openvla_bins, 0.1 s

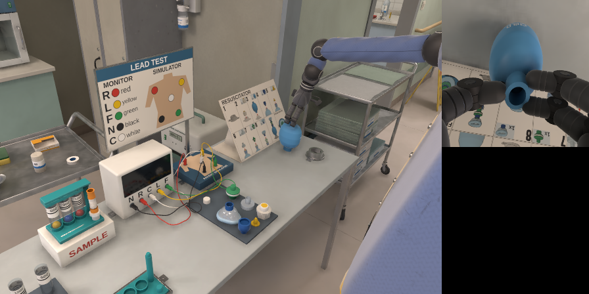R 333 -116 1618, -22 78 58, -50 42 -76, 16, tips 0 -20 157, 15 20 160, -15 18 159. Base. Camera 862, 2 -86 -50

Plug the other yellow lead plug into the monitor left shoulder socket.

128 125 127 128 128 128 1 128 128 128 128 128 128 128 128 128 128 128 128
